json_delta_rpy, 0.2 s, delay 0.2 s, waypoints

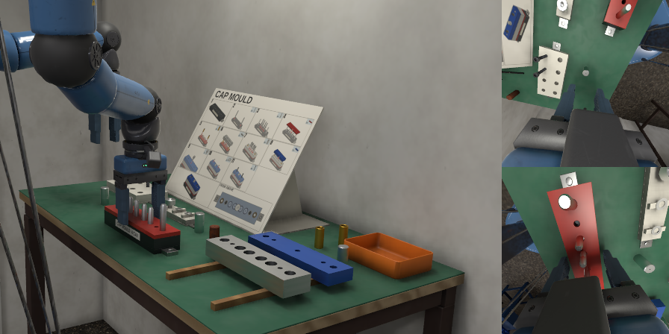R 318 1 43, 1 0 -100, 100 0 1, 66. L 351 248 161, 0 0 -100, -99 -10 0, 38. Base. Camera -248 -1121 415, 59 78 -21, 81 -59 4

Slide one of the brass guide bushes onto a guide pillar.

{"right": {"position": {"x": 8.1, "y": -5.9, "z": 30.0}, "rotation": {"roll": 0.1, "pitch": 0.3, "yaw": -0.7}}, "left": {"position": {"x": -0.7, "y": -0.7, "z": -0.3}}, "base": {"forward": 0.0, "left": -0.1, "turn_left": 0.0}}
